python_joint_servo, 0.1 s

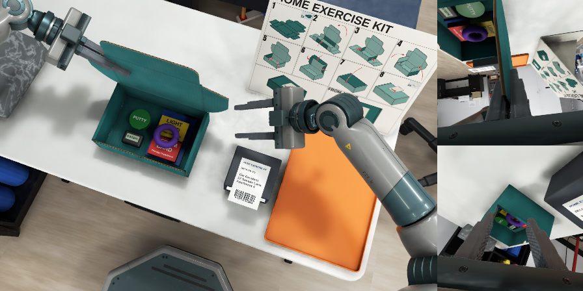R joints 68 38 -74 95 -76 60 -71, 621 -44 890, -4 70 -71, -89 -35 -29, 55. L joints 69 57 -77 81 139 -66 96, 642 255 925, 0 -87 -50, 100 0 0, 3. Torso joints 672. Base. Camera 317 -93 1767, 25 9 -96, 33 -94 0
right.servo_j([1.191, 0.668, -1.287, 1.663, -1.327, 1.050, -1.242])
right.gripper.move(0.055)
left.servo_j([1.207, 0.988, -1.343, 1.407, 2.433, -1.161, 1.677])
left.gripper.move(0.003)
torso.move(0.672)
base.move(0.000, 0.000, 0.000)

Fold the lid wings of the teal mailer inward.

right.servo_j([1.139, 0.677, -1.231, 1.577, -1.216, 1.012, -1.218])
left.servo_j([1.207, 0.987, -1.344, 1.405, 2.433, -1.163, 1.677])
left.gripper.move(0.000)
